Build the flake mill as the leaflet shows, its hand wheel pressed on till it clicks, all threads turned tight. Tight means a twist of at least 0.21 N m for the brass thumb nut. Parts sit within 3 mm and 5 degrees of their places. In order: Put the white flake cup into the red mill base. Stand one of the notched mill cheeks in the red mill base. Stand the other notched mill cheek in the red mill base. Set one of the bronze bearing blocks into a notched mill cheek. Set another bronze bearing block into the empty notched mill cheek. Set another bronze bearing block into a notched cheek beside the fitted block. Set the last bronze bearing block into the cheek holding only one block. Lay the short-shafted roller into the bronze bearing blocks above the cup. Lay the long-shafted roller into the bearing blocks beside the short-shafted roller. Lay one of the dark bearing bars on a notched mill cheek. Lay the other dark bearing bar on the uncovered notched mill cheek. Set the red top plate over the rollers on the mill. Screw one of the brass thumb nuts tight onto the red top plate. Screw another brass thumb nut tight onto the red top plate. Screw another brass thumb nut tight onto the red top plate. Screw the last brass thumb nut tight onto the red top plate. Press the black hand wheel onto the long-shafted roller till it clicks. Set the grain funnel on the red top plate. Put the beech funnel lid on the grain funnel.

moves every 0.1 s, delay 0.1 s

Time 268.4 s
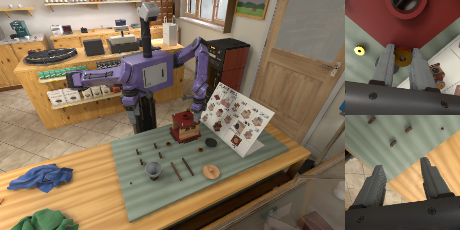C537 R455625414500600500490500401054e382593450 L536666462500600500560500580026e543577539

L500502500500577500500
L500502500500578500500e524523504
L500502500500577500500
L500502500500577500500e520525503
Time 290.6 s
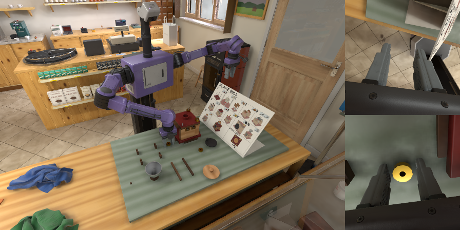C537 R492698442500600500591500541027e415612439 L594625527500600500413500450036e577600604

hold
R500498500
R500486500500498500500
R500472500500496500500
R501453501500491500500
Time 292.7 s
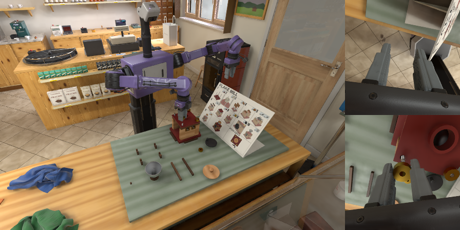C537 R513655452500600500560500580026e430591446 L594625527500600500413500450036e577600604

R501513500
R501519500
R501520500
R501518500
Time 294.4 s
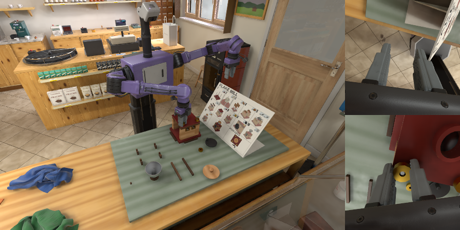C537 R514666452500600500569500572025e431596444 L594625527500600500413500450036e577600604

R500501500500571500500
R500501500500573500500
R500501500500574500500
R500501500500574500500
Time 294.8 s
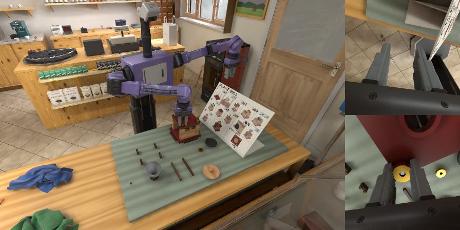C537 R514666452500600500600500502025e431597444 L594625527500600500413500450036e577600604

R500501500500574500500e499510497
R500501500500574500500
R500501500500574500500
R500501500500574500500
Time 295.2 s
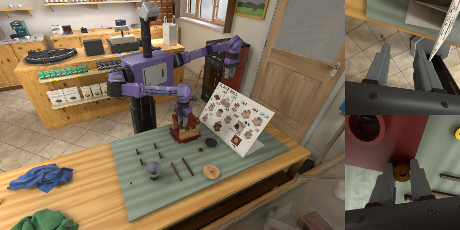C537 R514666452500600500568500427025e431600443 L594625527500600500413500450036e577600604

R500501501500574500500
R500501501500574500500
R500501501500574499500
R500501501500574499500
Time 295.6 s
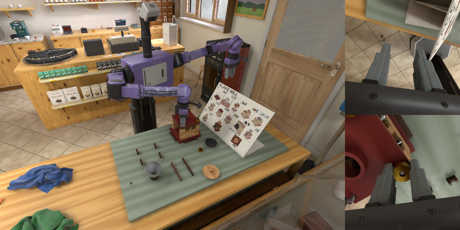C537 R514666452500600500492500400025e431602443 L594625527500600500413500450036e577600604

R500501501500574500500
R500501501500574500500
R500501501500574500500e500513498
R500501501500574500500
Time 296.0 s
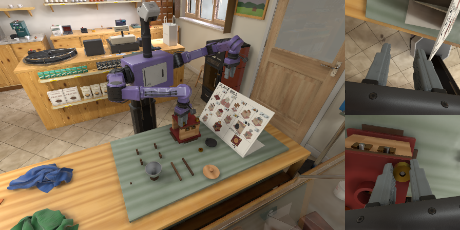C537 R514666452500600500420500439025e431605442 L594625527500600500413500450036e577600604

R500501501500574500500
R500501501500574500500
R500501501500574500500
R500501501500574500500
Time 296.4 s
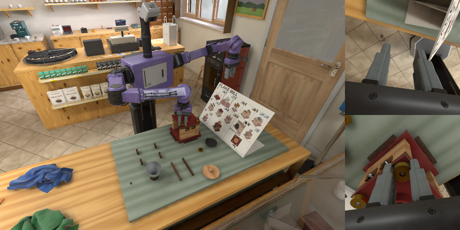C537 R514666452500600500402500519025e431609441 L594625527500600500413500450036e577600604

R500501501500574500500
R500501501500574500500
R500501501500574500500
R500501501500574500500e501517499
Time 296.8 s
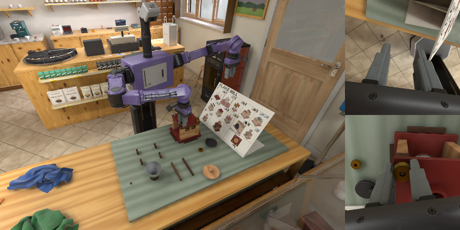C537 R514666452500600500448500585025e431612441 L594625527500600500413500450036e577600604

R500501501500571499500
R500501501500551499500
R500501501500525499510
R500501501500487500509
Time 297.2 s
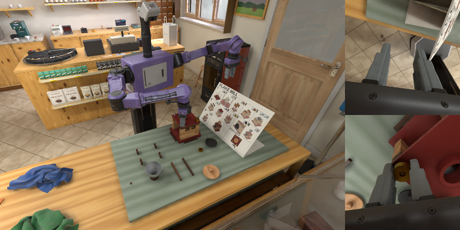C537 R514666452500600500517500599025e431617441 L595625527500600500413500450036e577600604

R500501500500456500500
R500500500500436500500
R500500500500428500500
R500499500500426500500
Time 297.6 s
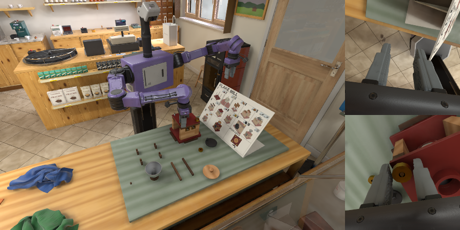C537 R514667452500600500472500596034e431615441 L594625527500600500413500450036e577600604

R500499500500425500500
R500499500500425500500
R500500500500426500500
R500500500500426500500
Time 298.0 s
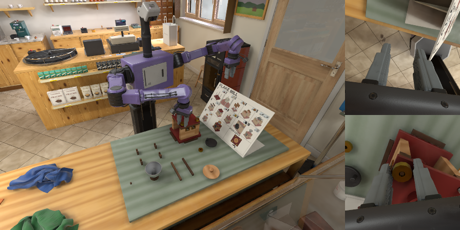C537 R514666452500600500410500543034e430611441 L594625527500600500413500450036e577600604

R500500500500426500500
R500500500500425500500
R500499500500425500500
R500499500500425500500e500494501
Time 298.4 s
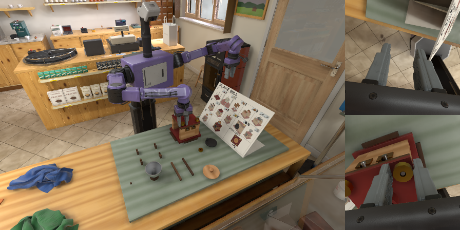C537 R514667452500600500408500461034e431607442 L594625527500600500413500450036e577600604

R500499500500425500500
R500500500500425500500
R499500499500425500500
R499500500500426500500
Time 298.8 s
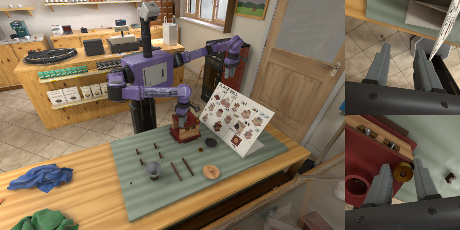C537 R514666452500600500468500405034e431604442 L594625527500600500413500450036e577600604

R500499500500426500500
R500499500500426500500
R500500500500425500500
R500500500500425500500
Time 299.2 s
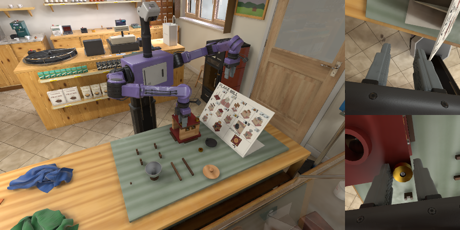C537 R514666452500600500549500413034e431601443 L594625527500600500413500450036e577600604

R500500500500425500500
R500500500500425500500
R500499500500425500500
R500499500500425500500
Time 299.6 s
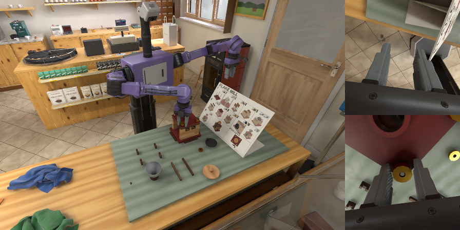C537 R514666452500600500598499480034e431598444 L594625527500600500413500450036e577600604

R500500500500429500500
R500500500500449500500
R499500500500472500500
hold
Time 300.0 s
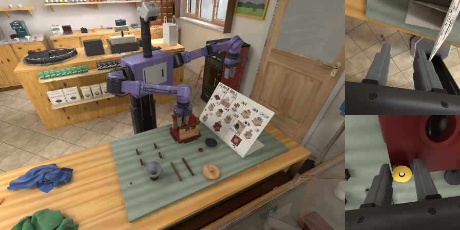C537 R514666452501600500587499550034e431596444 L594625527500600500413500450036e577600604

hold
R500500500
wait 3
R501500500
hold
hold
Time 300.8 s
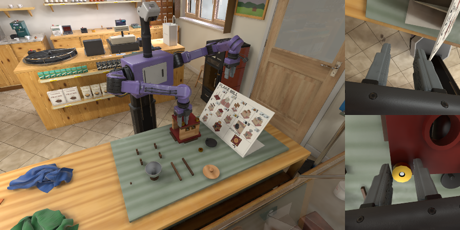C537 R514666452501600500585499553034e431596444 L594625527500600500413500450036e577600604

hold
R500500500500523500466e500504499
R499500500500547500500
R499500500500566500500
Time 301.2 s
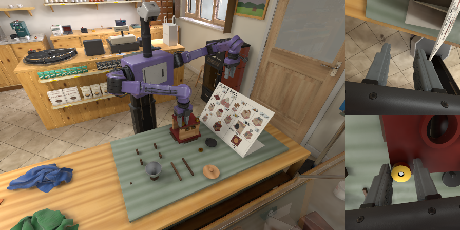C537 R514666452500600500590500544025e431596444 L594625527500600500413500450036e577600604

R500500500500573500500
R500500500500574500500
R500500500500575500500
R500500500500575500500e499510497
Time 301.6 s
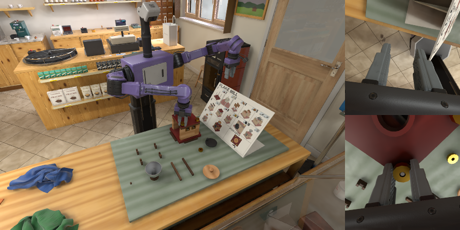C537 R514666452500600500594500465025e431598444 L594625527500600500413500450036e577600604

R500500500500575500500
R500500500500575500500
R500500500500575499500
R500500500500575499500
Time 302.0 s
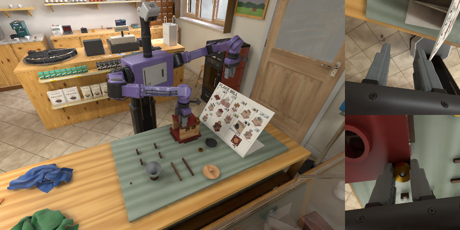C537 R514666452500600500536500407025e431601443 L594625527500600500413500450036e577600604

R500500501500575499500
R500500501500574500500
R500500501500574500500
R500500501500575500500
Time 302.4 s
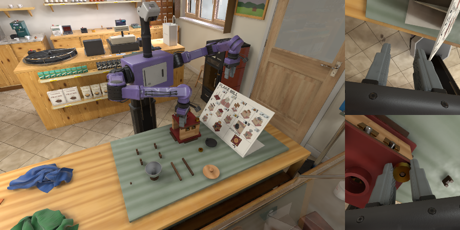C537 R514666452500600500454500411025e431603442 L594625527500600500413500450036e577600604

R500500501500575500500
R500500501500575500500
R500500501500575499500e500513498
R500500501500575499500
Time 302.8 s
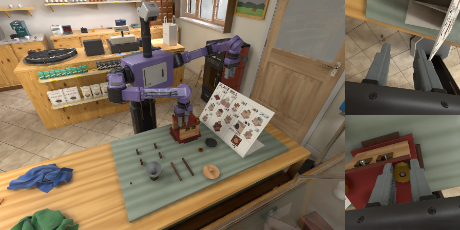C537 R514666452500600500403499475025e431606442 L594625527500600500413500450036e577600604

R500500501500575499500
R500500501500575499500
R500500501500574499500
R500500501500574499500
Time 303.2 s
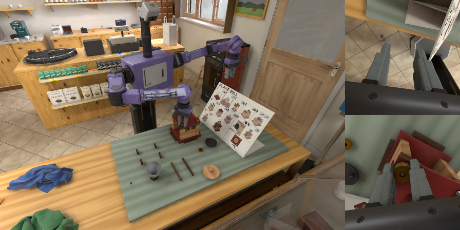C537 R514666452500600500418500557025e431610441 L594625527500600500413500450036e577600604

R500500501500575499500
R501500501500575499500
R501500501500571499500
R501500501500551500500e501513499
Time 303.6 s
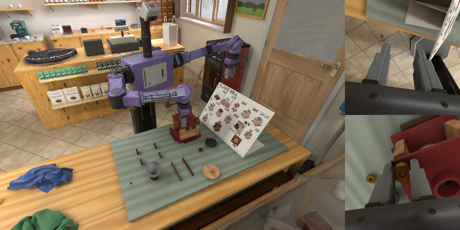C537 R514667452500600500487500599025e431614441 L594625527500600500413500450036e577600604

R501500501500525500510
R501500501500487500509
R500500501500456500500
R500500500500435500500
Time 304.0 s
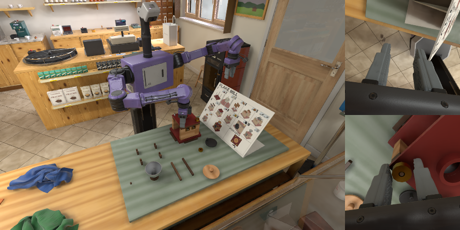C537 R514667452500600500510500600034e431617441 L594625527500600500413500450036e577600604

R499500499500427500500
R499500499500425500500
R500500500500424500500
R500500500500424500500
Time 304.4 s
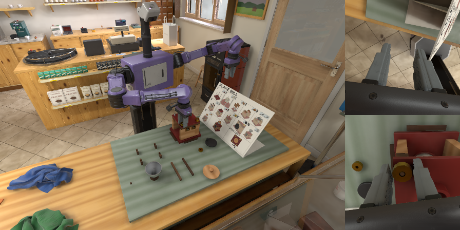C537 R514667452500600500435500576034e431613441 L594625527500600500413500450036e577600604

R500499500500424500500
R500499500500425500500
R500499500500424500500
R500500500500424500500
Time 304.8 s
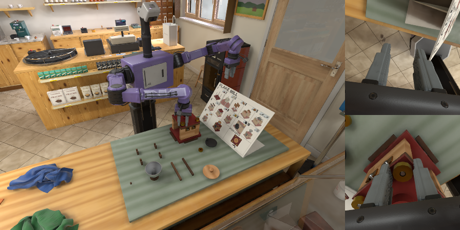C537 R514667452500600500400500500034e431608442 L594625527500600500413500450036e577600604

R499500500500424500500
R500499500500425500500
R500499500500425500500
R500499500500424500500e500494501
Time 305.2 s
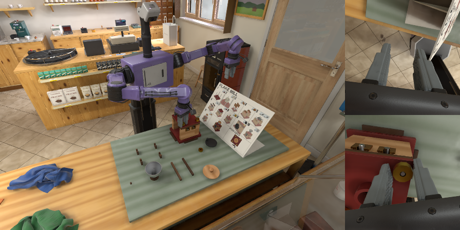C537 R514666452500600500434500425034e431605442 L594625527500600500413500450036e577600604

R500500500500424500500
R500500500500424500500
R500500500500425500500
R500500500500424500500
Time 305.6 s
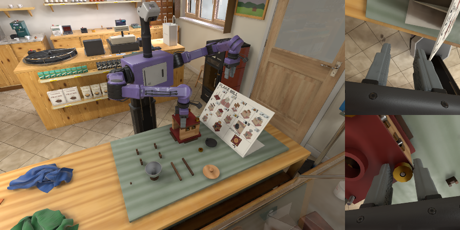C537 R514666452500600500514500401034e431602443 L594625527500600500413500450036e577600604

R499500500500424500500
R500499500500424500500
R500499500500428500500
R500500500500448500500
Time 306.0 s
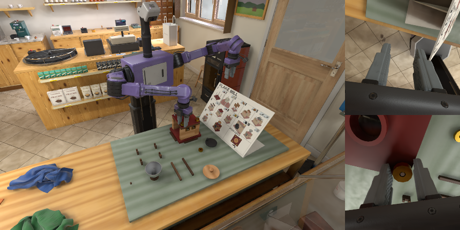C537 R514666452500600500584500446034e431599443 L594625527500600500413500450036e577600604

R500500500500475500466
R499500500500514500500
R499500500500545500500
R500500500500565500500
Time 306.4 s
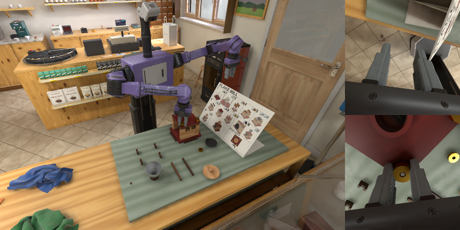C537 R514666452500600500594500466025e431598444 L594625527500600500413500450036e577600604

R500500500500573500500e499510497
R500500500500575500500
R499500500500576500500
R499500500500576500500
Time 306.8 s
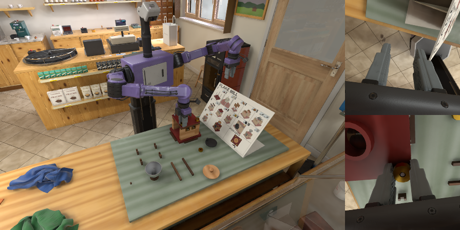C537 R514666452500600500541500409025e431601443 L595625527500600500413500450036e577600604

R499500500500576500500
R499500501500576500500
R499500501500576500500
R499500501500576500500
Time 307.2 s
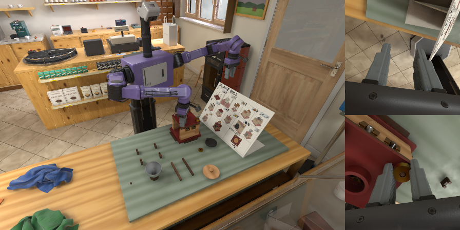C537 R514666452500600500457500410025e431603442 L595626527500600500413500450036e577600604

R499500501500575500500
R499500501500575500500
R500500501500575500500e499514498
R500500502500576500500
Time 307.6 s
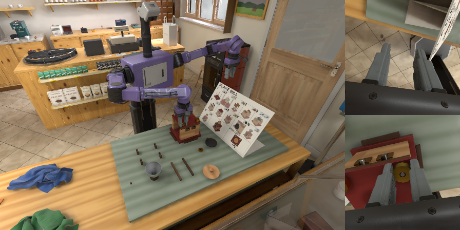C537 R514667452500600500404500473025e431606442 L595625527500600500413500450036e577600604

R500500502500576500500
R500500502500576500500
R500500502500576500500
R500500501500576500500
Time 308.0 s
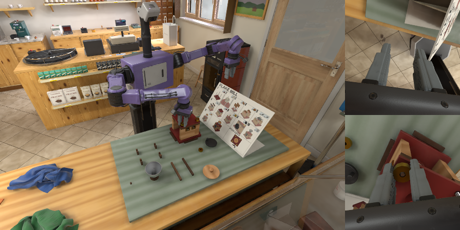C537 R514667452500600500417500555025e431610441 L594625527500600500413500450036e577600604

R501500501500576500500
R501500501500575500500
R501500501500571500500
R501500501500552500500
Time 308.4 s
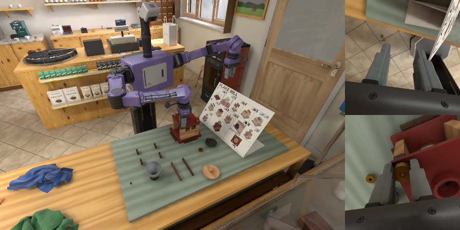C537 R514667452500600500487500599025e431614441 L594625527500600500413500450036e577600604

hold
hold
hold
hold
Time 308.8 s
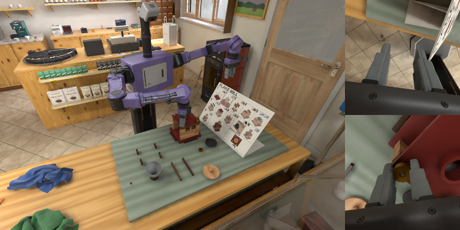C537 R514667452500600500522500598025e431617441 L594625527500600500413500450036e577600604

R501500500500500500500
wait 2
R501500500500476500510
R501500501500452500509
R501500501500432500500
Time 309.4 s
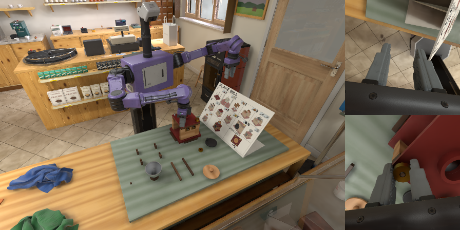C537 R514667452500600500519500598033e431616441 L594625527500600500413500450036e577600604

R500499501500426500500
R500499500500424500500
R499499500500424500500
R500500499500424500500
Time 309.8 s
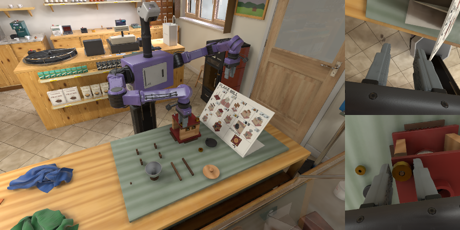C537 R514667452500600500443500582034e431612441 L595625527500600500413500450036e577600604

R500500500500424499500e500491501
R500500500500425499500
R499500500500425500500
R500499499500425500500
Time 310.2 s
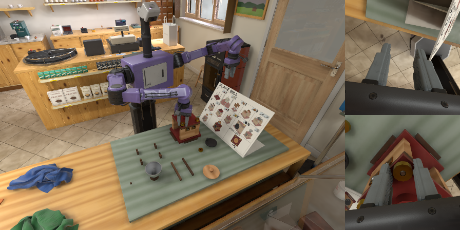C537 R514667452500600500401500511034e431608442 L595626527500600500413500450036e577600604

R500499500500424500500
R500499500500424500500
R500500500500424500500
R500500500500424500500
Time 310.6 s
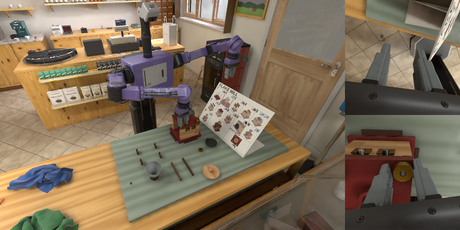C537 R514666452500600500427500432034e431605442 L594625527500600500413500450036e577600604

R500500500500424500500
R500499500500424500500
R500499500500424500500
R500499500500425500500
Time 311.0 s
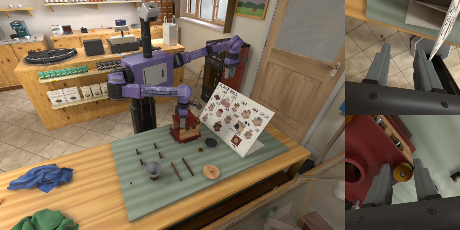C537 R514667452500600500503500400034e431601443 L594625527500600500413500450036e577600604

R500500500500425500500e499497500
R499500500500425500500
R499500500500428500500
R499500500500448500500
